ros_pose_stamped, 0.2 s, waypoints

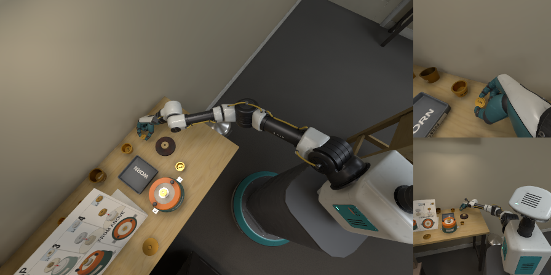R 466 -744 900, 62 26 -74, 39 -92 0, 11, tips 14 28 124, 16 64 125, 7 44 67, -10 40 60, -21 40 54. Base. Camera 438 -299 1792, -23 -27 -94, -80 60 2
pose: {position: {x: 0.4657, y: -0.7442, z: 0.9005}, orientation: {x: -0.914, y: -0.187, z: -0.352, w: 0.072}}
gripper: {position: 0.0107}
thumb: {thumb_x: 0.0145, thumb_y: 0.0280, thumb_z: 0.1242}
index: {index_x: 0.0158, index_y: 0.0636, index_z: 0.1254}
middle: {middle_x: 0.0067, middle_y: 0.0438, middle_z: 0.0674}
ring: {ring_x: -0.0097, ring_y: 0.0400, ring_z: 0.0595}
little: {little_x: -0.0211, little_y: 0.0399, little_z: 0.0541}
base: {forward: 0.0000, left: 0.0000, turn_left: 0.000}

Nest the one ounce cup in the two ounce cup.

pose: {position: {x: 0.4864, y: -0.7150, z: 0.9342}, orientation: {x: -0.900, y: -0.247, z: -0.346, w: 0.095}}
gripper: {position: 0.0000}
thumb: {thumb_x: 0.0156, thumb_y: 0.0391, thumb_z: 0.1216}
index: {index_x: 0.0171, index_y: 0.0527, index_z: 0.1221}
middle: {middle_x: 0.0066, middle_y: 0.0438, middle_z: 0.0662}
ring: {ring_x: -0.0097, ring_y: 0.0412, ring_z: 0.0574}
little: {little_x: -0.0208, little_y: 0.0401, little_z: 0.0532}
